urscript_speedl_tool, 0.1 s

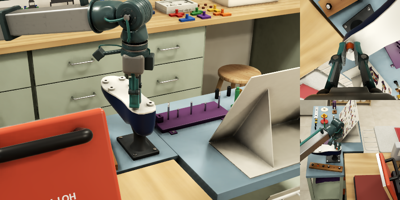R -33 498 1019, 0 100 0, 14 0 99, 15. Base. Camera 667, 0 44 90, 100 -1 0

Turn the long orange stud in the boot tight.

speedl(in_tool([0.000, 0.000, 0.000, 0.00, 0.00, 0.15]), a=5)
rq_move(255)
set_base([0.000, 0.000, 0.00])
